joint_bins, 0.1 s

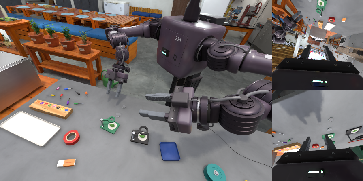R joints 75 38 -74 119 -73 -28 130, 477 -16 933, 44 35 -83, -53 85 8, 50. L joints 58 107 -56 121 -16 39 98, 480 279 1122, 54 -77 -34, 76 62 -21, 48. Torso joints 679. Camera 649 470 1384, -42 -64 -64, -86 50 6

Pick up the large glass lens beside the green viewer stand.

127 118 125 119 129 127 123 109 127 124 121 126 142 131 124 105 128
